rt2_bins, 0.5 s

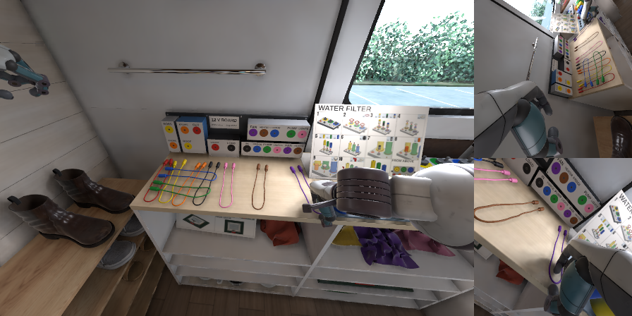R 584 -276 1, -3 -21 -98, 100 -8 -1, 13, tips 24 34 133, 26 82 135, 8 54 93. L 694 554 346, 44 25 -86, -51 86 -1, 16, tips 24 -33 133, 26 -84 135, 9 -54 93. Base. Head 0 35. Camera 263 0 454, 81 0 -58, 0 -100 0

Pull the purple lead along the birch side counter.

0 128 128 124 128 128 128 240 128 132 127 128 126 128 128 128 128 128 128 128 128 128 128 221 128 128 128 128 128 128 128 128 128 128 128 128 128 128
